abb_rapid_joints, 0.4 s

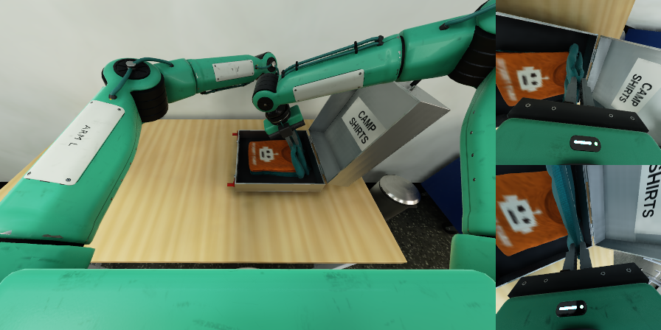R joints 117 20 -120 103 98 -95 74, 559 -157 195, 8 -51 -86, 0 -86 51, 7. L joints 100 -1 -106 53 -49 62 43, 708 -153 194, -5 -51 -86, 1 -86 51, 7. Torso joints 595. Base. Head 0 50. Camera 133 -1 581, 64 0 -77, 0 -100 0
T_ROB_R: MoveAbsJ [116.6,20.0,-119.7,103.4,98.2,-94.7,73.6], vmax, fine, tool0;
T_ROB_R: g_MoveTo 6.8;
T_ROB_L: MoveAbsJ [99.5,-0.6,-106.4,52.8,-48.5,62.0,43.0], vmax, fine, tool0;
T_ROB_L: g_MoveTo 7.3;
Set_torso [594.9];
Set_base [0.0,0.0,0.0];
Set_head [0.1,50.1];

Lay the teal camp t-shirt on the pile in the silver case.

T_ROB_R: MoveAbsJ [112.6,14.0,-119.9,100.0,97.3,-94.6,77.0], vmax, fine, tool0;
T_ROB_R: g_MoveTo 4.6;
T_ROB_L: MoveAbsJ [97.0,5.0,-106.7,58.2,-49.5,58.3,41.0], vmax, fine, tool0;
T_ROB_L: g_MoveTo 5.1;
Set_base [0.1,-0.1,0.0];
